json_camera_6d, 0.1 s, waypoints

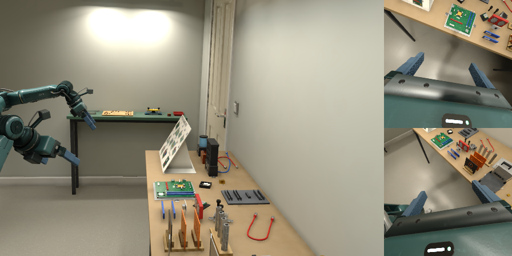R -393 97 1103, 34 48 81, 92 0 -39, 110. L -473 -18 1774, 52 78 35, 27 23 -93, 110. Base. Camera 740, 5 -97 -23
{"right": {"position": [-0.393, 0.097, 1.103], "rotation": [0.188, -0.880, 0.436, 0.920, 0.003, -0.391], "gripper": 0.110}, "left": {"position": [-0.473, -0.018, 1.774], "rotation": [0.810, -0.579, 0.091, 0.273, 0.235, -0.933], "gripper": 0.110}, "base": [0.000, 0.000, 0.000]}

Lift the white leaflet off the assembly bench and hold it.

{"right": {"position": [-0.394, 0.095, 1.113], "rotation": [0.180, -0.887, 0.426, 0.941, 0.029, -0.337], "gripper": 0.110}, "left": {"position": [-0.473, -0.018, 1.774], "rotation": [0.810, -0.579, 0.091, 0.272, 0.235, -0.933], "gripper": 0.110}, "base": [0.000, 0.000, 0.000]}
